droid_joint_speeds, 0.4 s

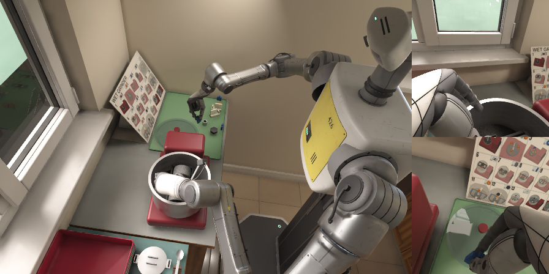R joints 6 58 -24 120 47 -71 62, 503 -358 182, -25 35 -90, 91 -23 -34, 0, tips 17 41 134, 18 62 135, 7 47 71, -11 45 62. L joints 24 40 -48 128 19 -64 88, 549 54 282, 2 -60 -80, -100 -5 1, 25, tips 14 -22 134, 16 -79 135, 7 -47 80, -11 -44 71. Torso joints 899. Base. Camera 433 550 1101, 2 -65 -76, -99 -12 8

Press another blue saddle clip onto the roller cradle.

[0.42, -0.26, 0.10, -0.03, 0.63, -0.57, 0.87, 1.00, 0.000, 0.000, 0.000, 0.000, -0.003, -0.001, 0.000, 0.003, -0.005, 0.000, 0.004, -0.004, -0.21, 0.09, 0.24, -0.11, 0.30, 0.76, -0.01, 0.76, 0.000, 0.000, 0.000, 0.000, 0.000, 0.000, 0.000, 0.000, 0.000, 0.000, 0.000, 0.000, 0.002, 0.000, 0.000, 0.000]
